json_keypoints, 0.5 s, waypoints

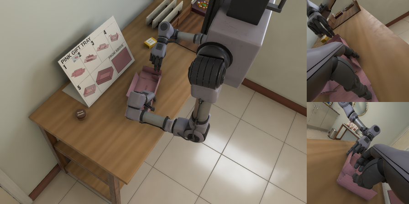R 328 -158 64, -5 41 -91, -12 90 41, 14, tips 15 38 121, 22 67 125, 5 67 126, -11 40 67, -27 38 59. L 278 75 15, -7 -2 -100, 1 100 -3, 93, tips 15 8 124, 25 -101 126, 5 -100 124, -11 -41 64, -27 -38 59. Base. Camera 10 874 1292, 17 -54 -82, -92 -40 7
{"right": {"points": [334.8, -207.5, 173.2, 330.4, -173.6, 56.9, 326.4, -142.8, 71.0], "thumb": [15.2, 38.2, 121.4], "index": [22.3, 67.5, 125.2], "middle": [5.0, 67.3, 125.5], "ring": [-11.3, 40.1, 66.5], "little": [-27.0, 37.5, 59.3]}, "left": {"points": [286.0, 78.2, 134.4, 278.6, 131.9, 13.3, 276.9, 18.8, 16.2], "thumb": [15.1, 7.7, 124.3], "index": [25.5, -101.0, 125.9], "middle": [5.0, -99.8, 124.1], "ring": [-11.4, -40.6, 64.5], "little": [-27.1, -38.0, 58.8]}, "base": [0.0, 0.0, 0.000]}

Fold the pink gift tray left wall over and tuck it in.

{"right": {"points": [336.7, -229.5, 162.9, 332.1, -196.2, 46.1, 327.6, -161.5, 62.6], "thumb": [16.3, 32.4, 123.4], "index": [22.3, 67.6, 125.0], "middle": [5.0, 67.8, 125.0], "ring": [-11.4, 40.1, 65.9], "little": [-27.0, 37.5, 59.2]}, "left": {"points": [285.6, 77.0, 126.4, 276.8, 131.5, 6.7, 275.7, 22.8, 6.7], "thumb": [15.0, 5.1, 124.5], "index": [25.1, -100.3, 125.9], "middle": [5.0, -100.2, 125.6], "ring": [-11.4, -40.6, 63.9], "little": [-27.1, -38.0, 57.8]}}
